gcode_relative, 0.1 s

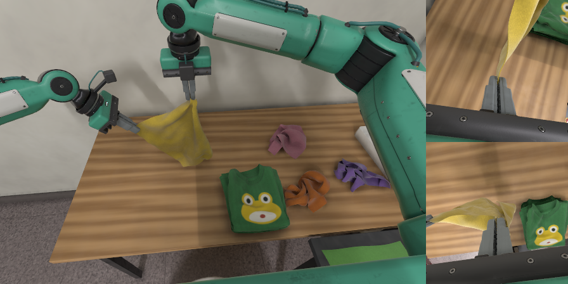R 594 10 1102, 8 -1 -100, 0 -100 1, 2. L 590 186 996, 10 -58 -81, -99 -15 -1, 2. Base. Head -6 49. Camera 134 -6 1430, 65 -7 -75, -10 -100 0

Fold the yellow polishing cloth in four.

T1 G91 G1 X0.2 Y0.7 Z-2.7 A0.0 B0.0 C0.0 S0.5
T2 G91 G1 X0.8 Y5.0 Z6.2 A2.7 B0.6 C-0.8 S2.6
